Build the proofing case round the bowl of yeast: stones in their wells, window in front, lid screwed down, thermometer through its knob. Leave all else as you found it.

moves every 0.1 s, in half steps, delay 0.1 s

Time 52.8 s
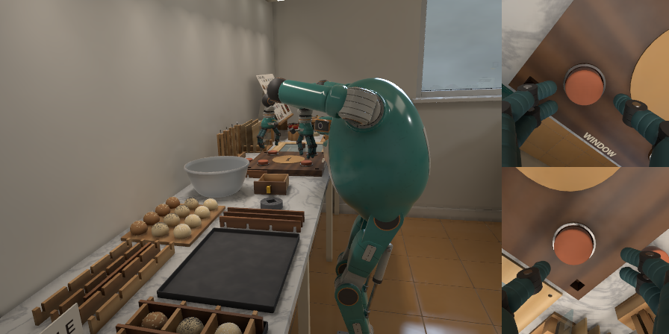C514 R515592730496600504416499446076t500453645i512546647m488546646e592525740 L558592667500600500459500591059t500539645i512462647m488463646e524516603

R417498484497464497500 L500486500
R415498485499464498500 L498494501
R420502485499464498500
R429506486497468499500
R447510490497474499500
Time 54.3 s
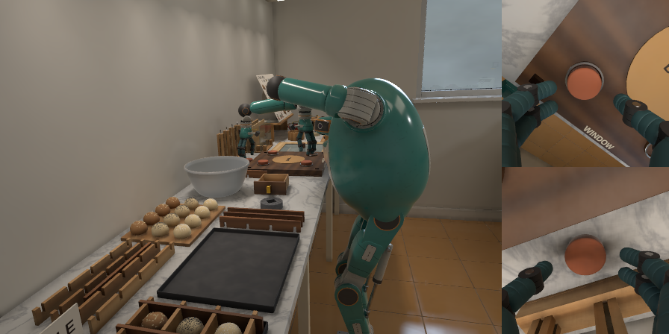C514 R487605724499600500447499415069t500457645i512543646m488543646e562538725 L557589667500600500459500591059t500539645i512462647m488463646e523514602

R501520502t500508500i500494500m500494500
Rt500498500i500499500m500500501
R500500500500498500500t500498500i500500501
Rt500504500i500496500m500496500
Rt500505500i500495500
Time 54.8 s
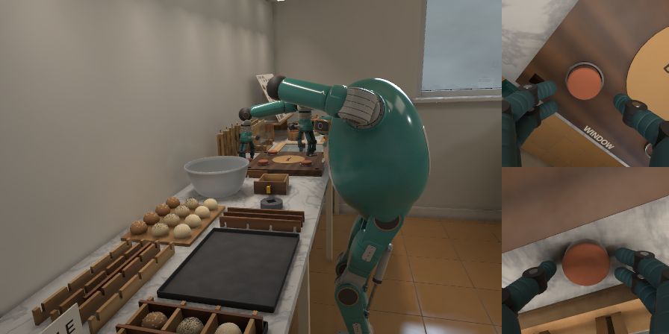C514 R487609725499600500448499415062t500460645i512539647m488540647e562540724 L557589667500600500459500591059t500539645i512462647m488463646e524514602

hold
Rt500505500i500495500m500495500
Rt500505500i500495500m500495500
Rt500505500i500495500m500495500
Rt500505500i500495500m500495500
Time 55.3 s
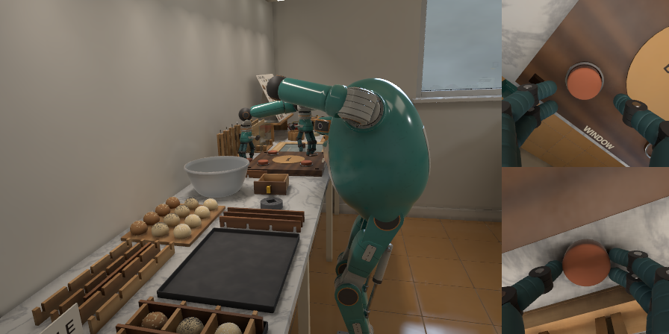C514 R487609724499600500448499415047t500468645i512532647m488532647e562540724 L557589667500600500459500591059t500539645i512462647m488463646e524514602

Rt500499500i500499500m500499500
Rt500506499i500496499m500496499
Rt500512497i500491498m500492498
Rt500517495i500488497m500488497
Ri500488497
Rt500516496i500487497m500488498
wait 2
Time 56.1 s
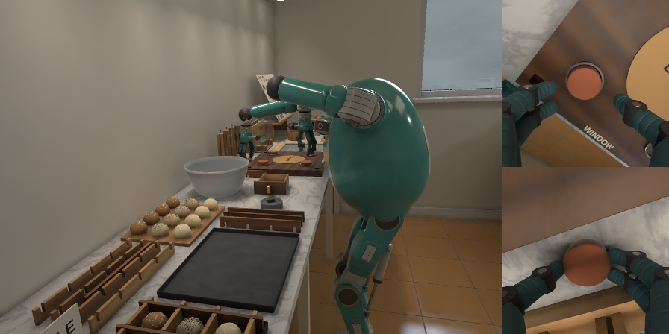C514 R487609724499600500448499415043t500470645i512531647m488530646e562540724 L557589667500600500459500591059t500539645i512462647m488463646e524514602

R500478500e501482502
R500454500
R500420500
R510406498
R547412493
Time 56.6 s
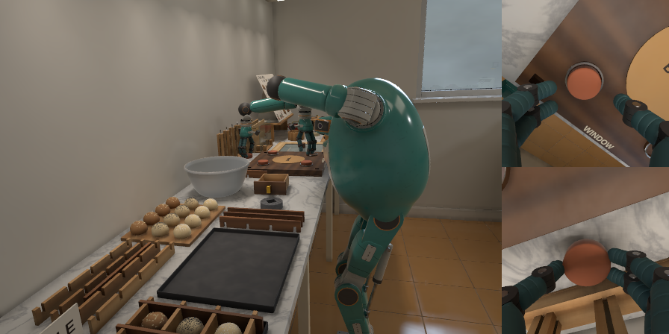C514 R487600724499600500448499415043t500470645i512531647m488530647e563535725 L557589667500600500459500591059t500539645i512462647m488463646e524514602

R590436490
R622466488e612462558
R632488487e617464550
R633504484e619468539
R633512484e617468527
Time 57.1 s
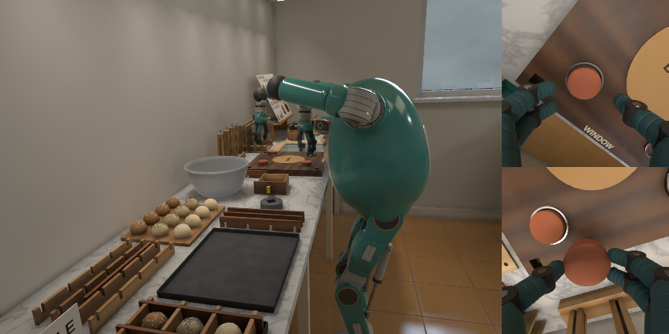C514 R510585722498600500448499415043t500470645i512531647m488530647e585524738 L557589667500600500459500591059t500539645i512462647m488463646e524513602

R633512484
R633516484
R631518485
R629518486
R620518485
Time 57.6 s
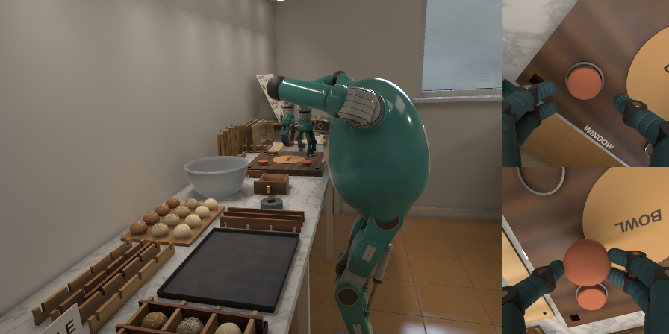C514 R546589719498600500448499415043t500470645i512531647m488530647e617513741 L557589667500600500459500591059t500539645i512462647m488463646e524514602

R606518486
R577518490
R549516494 L500500500
R523512500
R507504502
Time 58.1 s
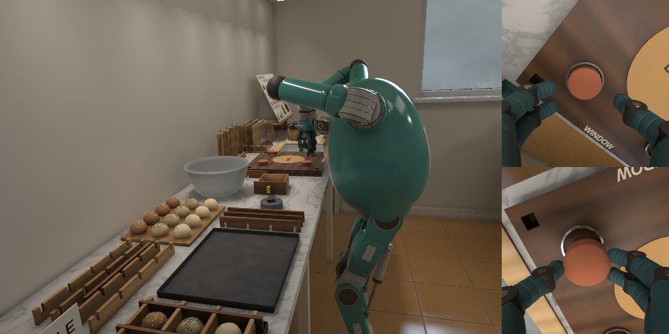C514 R570594716498600499448499415043t500470645i512531647m488530647e636502734 L557589667500600500459500591059t500539645i512462647m488463646e524514602

R500500500
R500498500502500499500
hold
hold
R498514501
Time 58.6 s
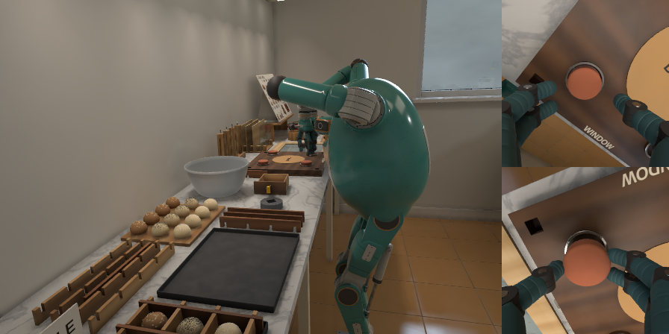C514 R571595716499600500448499415043t500470645i512531647m488530647e636501733 L557589667500600500459500591059t500539645i512462647m488463646e524514602

R497526503
R497528503
R499524503
R500518500
R500514500
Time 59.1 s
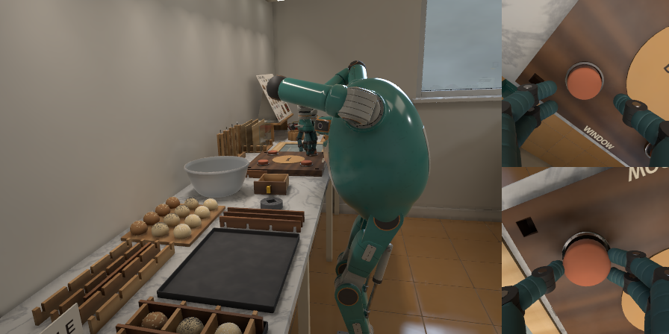C514 R571600717499600500448499415043t500470645i512531647m488530647e634504735 L557589667500600500459500591059t500539645i512462647m488463646e524514602

R500508500
R500504500
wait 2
Rt500508498i500493499m500494499
Rt500501500i500500501m500500501
Rt500499500i500502500m500502500
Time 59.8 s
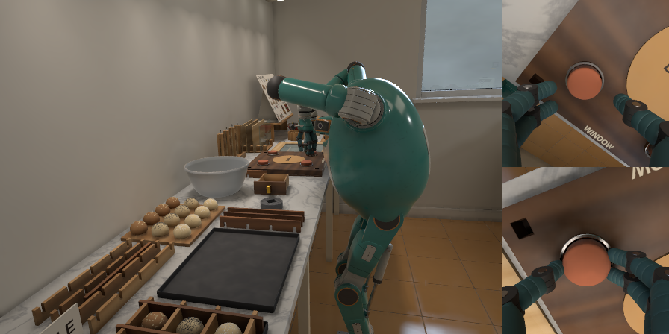C514 R571602716499600500448499415044t500469645i512531647m488530647e633504736 L557589667500600500459500591059t500539645i512462647m488463646e524514602

Rt500498500i500503500m500503500
Rt500497500i500504500m500504500
Rt500493500i500507500m500507500
Ri500505500
hold
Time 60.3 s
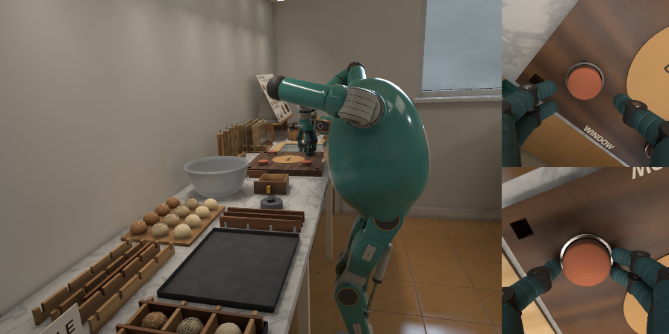C514 R571602716499600500447499415055t500464646i512536647m488536647e633505736 L557589667500600500459500591059t500539645i512462647m488463646e524514602

Rm500501500
hold
R500488500 L492498495500502500500t500499500i500501500m500501500
R500470500 L476492481500504500500t500495500i500504500m500504500
R487456488 L457486465500508500500t500497500m500503500
R462452467 L436480449500514500500t500496500m500503500
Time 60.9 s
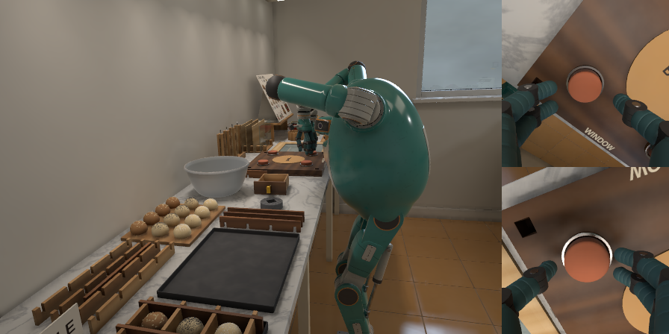C514 R571599717499600500448499415060t500461646i512538647m488538647e634503735 L555588665500600500460500592057t500538645i512463647m488463646e522513600

R439458450500498500500t500501500i500499500m500499500 L418476437500518500500t500490498i500508498m500508499
R424466439t500505499i500496499m500496499 L407472428500520500500t500497500i500503500m500502500
R418474435500498500500t500503500i500497500m500496500 L404472425500520500500t500501500i500500501
R417478433t500504500i500497500m500497500e390546520 L401472424500520500500i500497501
R419478432500498500500t500510499i500492499m500492499e383540508 L401472424497520499500
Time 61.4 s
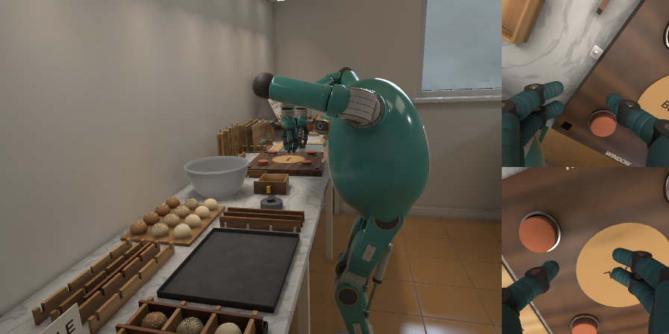C514 R555589703499600500449500414054t500464645i512536646m488535647e619513741 L534581648500600501475499597046t500531645i512469647m488469646e509510578

R417478433t500502500i500498500m500498500 L400472422498522501500
R420484434498498501500t500499500 L401480420498522501500
R415478434499498503500 L398472423500522500500
R419480432500498500500m500502500 L400478422500522500500
R419482432500498500500m500501500 L400480420498524501500
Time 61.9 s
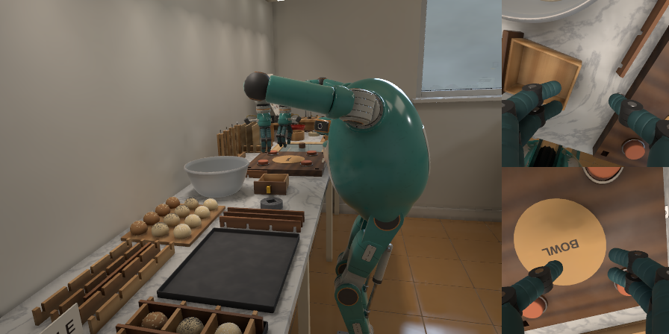C514 R533583685499600500450499413048t500467645i512533646m488532647e587522738 L507574627500600500495500600049t500534645i512467647m488468646e504509552

R417482433500498500500 L398482421498524501500
R417484433e408500443 L398484423500524500500e507500444
R419482432500498500500 L398488421500524500500
R419480432 L400492420501526502500
R419484432499498503500 L400500420498526501500
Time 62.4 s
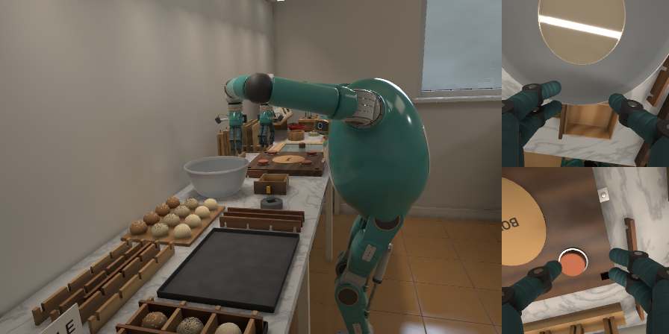C514 R511578666500600500452500412050t500466645i512533646m488533647e561524723 L479569605501600500517500599049t500534645i512467647m488468646e505510534

R417484433499498503500 L398500421498526501500
R418484435 L402502426499526503500
R417484433500498500500 L409506429501524502500
R420484434501496502500 L428508444500520500500
R423486437 L451512461498516501500
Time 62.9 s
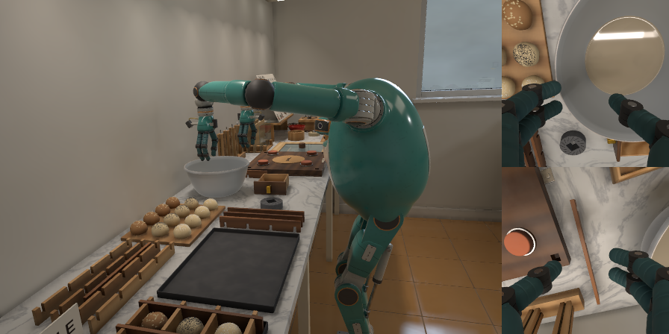C514 R490573647500600500453500412050t500466645i512533646m488533647e542524701 L453569585500600500539499592049t500534645i512467647m488468646e505514530

R435492447 L473510480499510503500
R452498463
R471502479498500501500
R488502492 L501500502
hold
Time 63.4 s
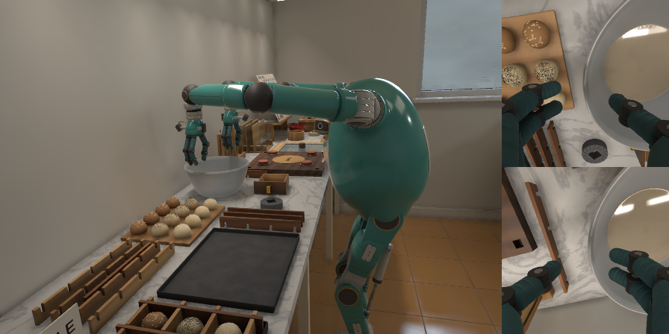C514 R475572635500600500454500411050t500466645i512533646m488533647e534522680 L446571579500600500546500589049t500534645i512467647m488468646e504516531

R500500500
hold
R499508498t500504500i500495500m500495500 L499508503t500496500i500505499m500504500
R498524494 L498524505
R498540494t500511500i500489500m500489500e497514499 L498538507t500489501i500512500m500511501
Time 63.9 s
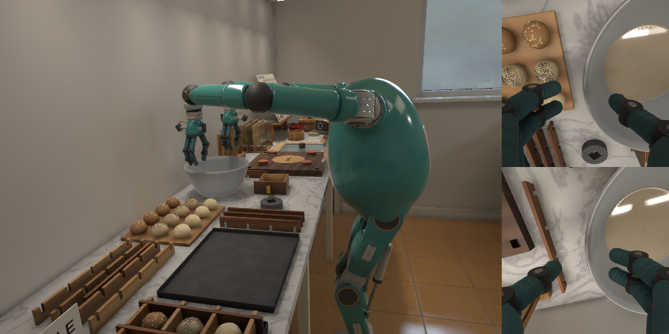C514 R474572634499600500454499411048t500467645i512532646m488532647e534523680 L446572579500600500546500589048t500533645i512467647m488468646e504517532

R498546494t500504500i500497500m500497500 L498546505t500497500i500503500m500503500
R499544496i500498500m500497500 L499544503t500498500i500502500m500502500
R499542498t500501500i500499500m500499500 L498542501t500499500i500501500m500502500
R500538500t500507499i500494499m500494499 L500538500t500492498i500506499m500506499
R500532500t500503500i500497500m500497500 L500534500t500497500i500503500m500503500
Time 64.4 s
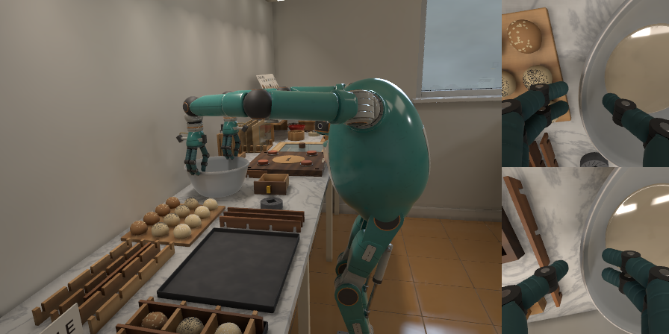C514 R474583633499600500454499411035t500473645i512525647m488525647e534528680 L445583580500600500545500589035t500527645i512474646m488475647e503522532

R500522500t500503499i500497499m500497499 L500524500t500497499i500503499m500503499
R500510500t500508497i500493498m500493498 Lt500492498i500506498m500507498
Rt500501500i500499500m500499500 Lt500499500i500501500m500501500
Rt500504500i500497500m500497500 Lt500496499i500503500m500504499
Rt500500502i500498501m500498501 Lt500499502i500502502m500502502
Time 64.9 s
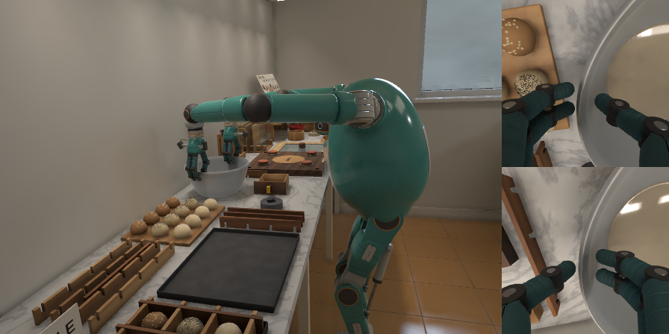C514 R474588633499600500454499411019t500482643i512518645m488518645e534531680 L445588580500600500546500589019t500518644i512481645m488482645e503525532

Rt500502501i500497501m500497501 Lm500503501
Rt500502501i500497501m500497501 Lt500498502i500503501m500503501
Rt500504500i500496500m500496500 Lt500496500i500505500m500505500
Rt500504500i500495500m500495500 Lt500495500i500506500m500505500
Rt500504500i500495500m500495500 Lt500494500i500506500m500505500
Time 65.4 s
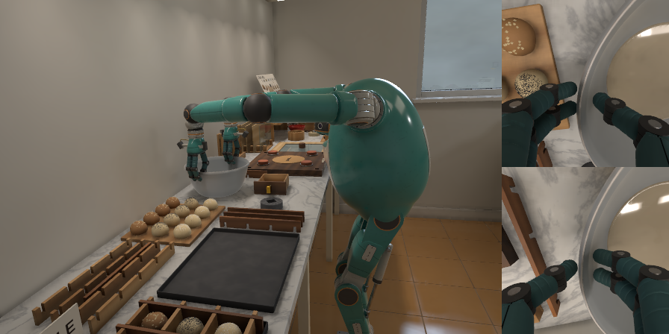C514 R474588633499600500454499411015t500484645i512516647m488515647e534531680 L445588580500600500545500589014t500516646i512484647m488485647e503525532

Rt500504500i500495500m500499500 Lt500495500i500506500m500505500
Rt500504501i500501500m500501500 Lt500500499i500506500m500505500
R501502502t500504501 Lt500501500i500506500m500505500
Rt500504500 Lt500498499i500501499m500501499
Rt500502499i500498499m500498499 Lt500492498i500503498m500503498
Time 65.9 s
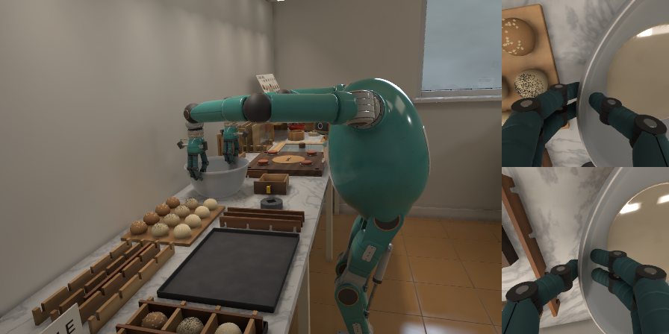C514 R474588633499600500454499411007t500490646i512514647m488514647e534531680 L445588580500600500546500589003t500513646i512493647m488492647e503525532

Rt500505497i500494498m500494498 Lt500486494i500507496m500507496
Rt500510495i500490496m500490496 Lt500484493i500510495m500509496
Rt500512493i500487495m500487495 Li500510495
Lm500509496
Rt500510495
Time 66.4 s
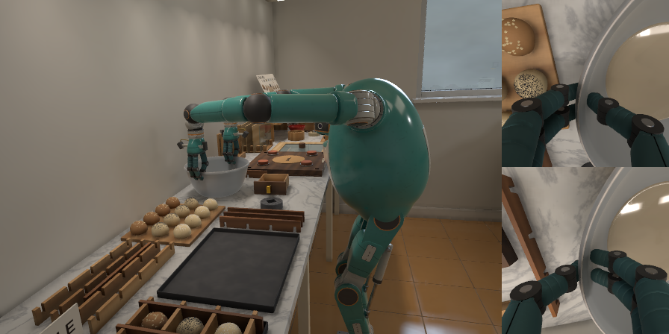C514 R474589633499600499454499411001t500495644i512512646m488512646e534531680 L445588580500600500546500589000t500509645i512494646m488494645e503525532

hold
hold
R501482502 L499482498
R501464502 L499464498
R501446502 L499446498
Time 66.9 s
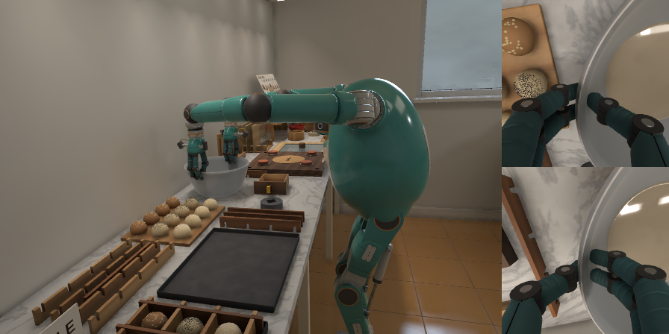C514 R474588633499600499454499411000t500495644i512512646m488512646e534531680 L445587581500600500546500589000t500509645i512494646m488494645e503524532

R503438503 L502438499
R507432508 L507432506
R515434518e510460520 L515434516e505462509
R534452539e518470553 L530452536e505466509
R551470556e528484579 L548470555
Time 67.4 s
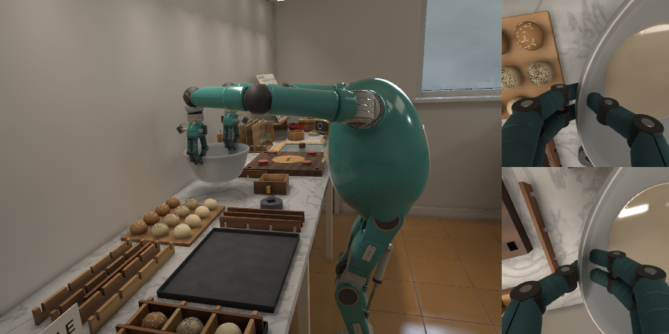C514 R475572635499600500454499411000t500495644i512512646m488512646e535522682 L447572582500600500546500589000t500509645i512494646m488494645e504516533

R562490569e536498591 L559490566
R565494570 L560492569
R565496570 L562496569
R565500570502498499500 L564500568
R565498570 L562498569
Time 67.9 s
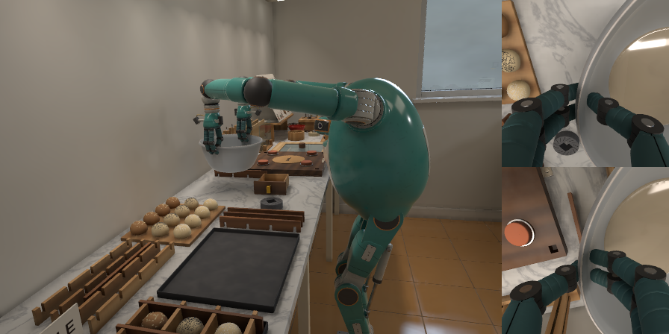C514 R490569651499600499454499411000t500495644i512512646m488512646e544521704 L461568599500600500546500589000t500509645i512494646m488494645e504512537

R565498570 L563498570
R565498572 L563498570
R565498570e569492564 L562498569
R565498570e573488558 L562498569
R565500570 L564498568
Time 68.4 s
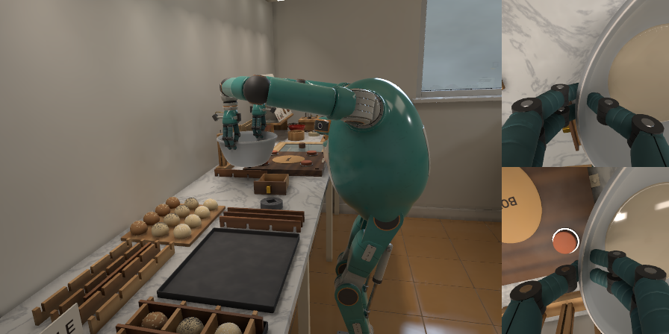C514 R507569670498600500455499411000t500495644i512512646m488512646e561521723 L478568617500600500546500589000t500509645i512494646m488494645e503511547

R563498570 L563496570
R565498570 L563498570
R565498570 L562498569
R565498570 L562498569
R564498568 L562498569
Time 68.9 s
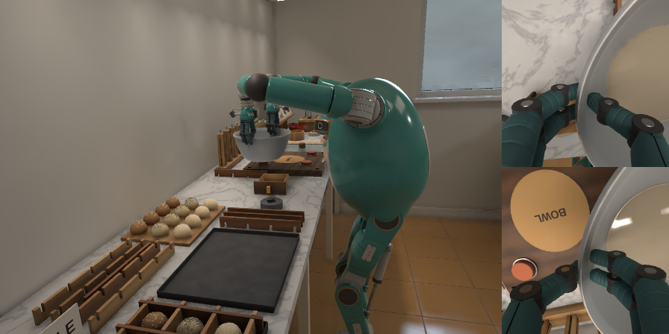C514 R523569689498600500455499411000t500495644i512512646m488512646e583519736 L495568636500600500546500589000t500509645i512494646m488494645e505510562

R563498570 L563498570
R563498570 L563498570
R565498570 L563498570
R564496568 L562498569
R561498567 L562498569
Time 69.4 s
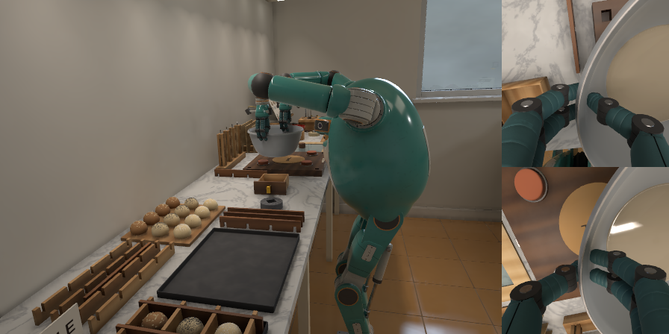C514 R540569707499600500455499411000t500495644i512512646m488511646e608513741 L511568655500600499546501589000t500509645i512494646m488494645e510510580

R558502564 L558502564
R550508554 L550508554
R533516537 L535518536
R517522517 L517522517
R505516507 L505516507502500499500
